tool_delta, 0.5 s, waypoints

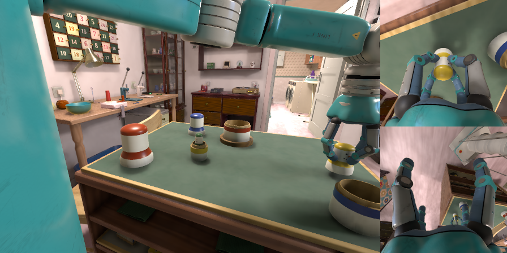R 357 -39 -127, 0 100 0, -58 0 81, 126, tips 0 -73 123, 72 0 123, 0 72 123, -72 0 123. L 322 165 325, 0 100 0, 10 0 -100, 25, tips 0 19 122, 20 0 122, 0 -20 123, -19 0 123. Base. Head 54 17. Camera 1200, 0 30 95, 100 0 0

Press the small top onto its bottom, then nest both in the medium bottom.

R500500500 L407464458500500500485t500476484i463500473m500537472r538500471 B500500500 E499500
